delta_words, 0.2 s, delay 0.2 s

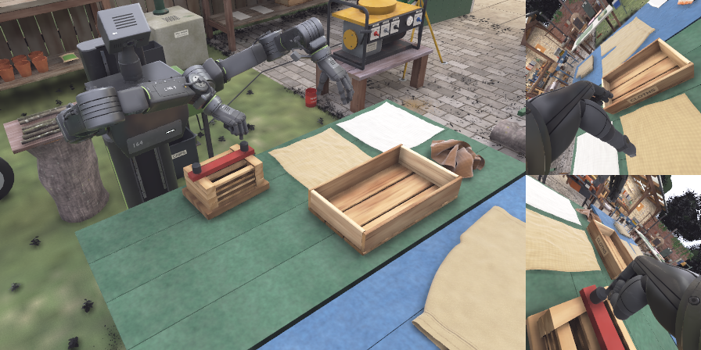R -110 685 1104, 18 98 -7, 93 -19 -31, 0, tips 18 37 68, 15 38 104, 5 37 62, -9 33 55, -19 33 50. L 173 607 1185, -1 100 0, -75 0 66, 81, tips 13 10 103, 18 -89 104, 3 -90 105, -11 -90 102, -24 -88 86. Base. Camera 858, -4 60 80, 100 6 0

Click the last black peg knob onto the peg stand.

R right 3 down 6 away 2 tipaway 0t500500500i499502500m500500500r500500500l500500500 L right 0 tipaway 0 B500500500
